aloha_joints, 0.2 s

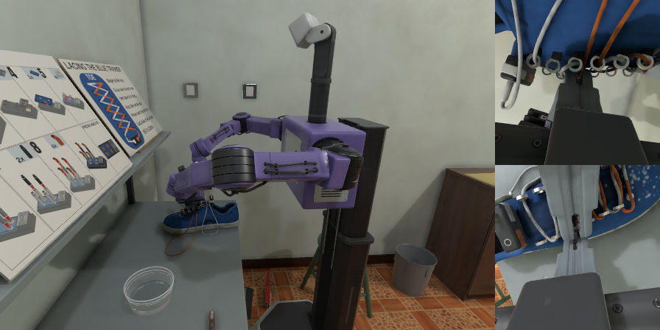R joints 92 54 76 113 -64 -71 -9, 464 -128 91, 3 34 -94, 100 -9 0, 2. L joints 99 21 60 90 -11 -39 122, 470 -94 105, -17 -76 -63, 98 -8 -17, 4. Torso joints 738. Base. Camera 379 862 567, -11 -94 -31, -99 10 2
[1.724, 0.359, 1.045, 1.564, -0.196, -0.687, 2.132, 0.05, 1.610, 0.948, 1.332, 1.974, -1.117, -1.243, -0.164, 0.02, 0.738, 0.000, 0.000, 0.000]

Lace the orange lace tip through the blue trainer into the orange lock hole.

[1.723, 0.351, 1.046, 1.550, -0.188, -0.710, 2.139, 0.21, 1.610, 0.947, 1.332, 1.973, -1.118, -1.242, -0.164, 0.00, 0.738, 0.000, 0.000, 0.000]
